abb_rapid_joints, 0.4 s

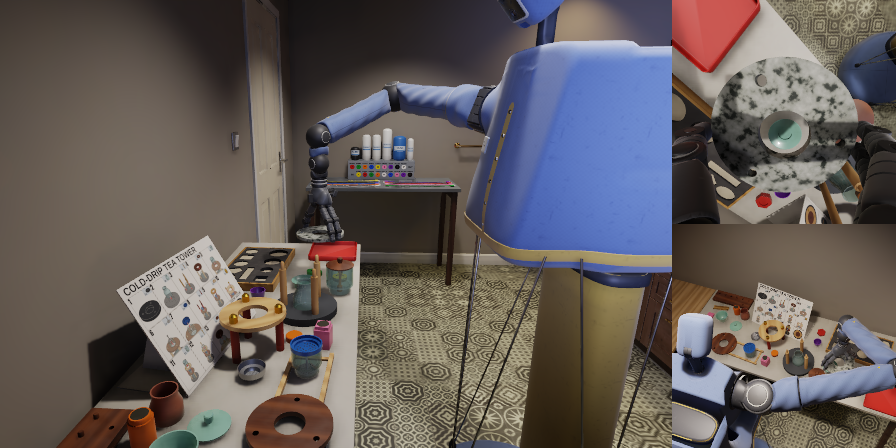R joints 109 67 -126 116 -70 -1 8, 618 -474 198, 0 1 -100, -62 78 1, 152, tips 0 -101 171, 15 99 172, -15 99 172. Torso joints 778. Base. Camera 517 1047 661, 2 -96 -27, -100 -2 -1
MoveAbsJ [109.0,66.7,-125.8,115.6,-70.0,-1.0,8.1], vmax, fine, tool0;
g_MoveTo 152.3;
Set_thumb [0.0,-101.0,170.8];
Set_index [15.2,99.4,172.4];
Set_middle [-15.2,99.4,172.4];
Set_torso [778.1];
Set_base [0.0,0.0,0.0];

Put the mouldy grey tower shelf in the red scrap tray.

MoveAbsJ [108.3,74.1,-126.4,110.1,-70.5,-2.1,-5.5], vmax, fine, tool0;
Set_thumb [0.0,-82.0,178.6];
Set_index [15.2,83.0,179.0];
Set_middle [-15.2,85.4,178.4];
